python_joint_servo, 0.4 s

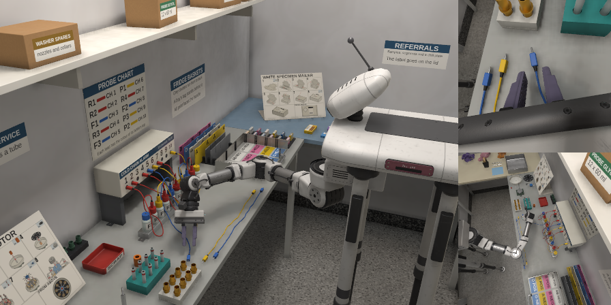R joints 36 82 -85 101 -68 71 -50, 686 255 895, -23 57 -79, 93 36 -2, 26. Torso joints 599. Base. Camera 18 1495 1934, 34 -84 -43, -93 -38 0
arm.servo_j([0.623, 1.433, -1.477, 1.755, -1.183, 1.245, -0.865])
arm.gripper.move(0.026)
torso.move(0.599)
base.move(0.000, 0.000, 0.000)

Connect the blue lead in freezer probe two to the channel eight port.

arm.servo_j([0.615, 1.432, -1.482, 1.760, -1.192, 1.235, -0.852])
